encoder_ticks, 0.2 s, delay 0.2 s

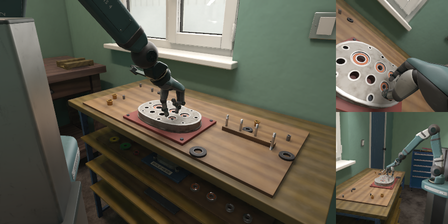R joints 68 6 133 4 0, 244 -405 78, 0 0 -100, 38 -92 0, 17, tips 15 22 125, 16 65 125, 7 44 74. Torso joints 552. Base. Camera -421 -224 385, 88 -22 -41, -24 -97 1
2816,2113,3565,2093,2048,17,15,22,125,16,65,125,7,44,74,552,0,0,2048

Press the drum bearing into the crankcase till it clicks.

2816,2117,3567,2088,2048,3,16,37,122,18,50,122,6,44,74,552,0,0,2048
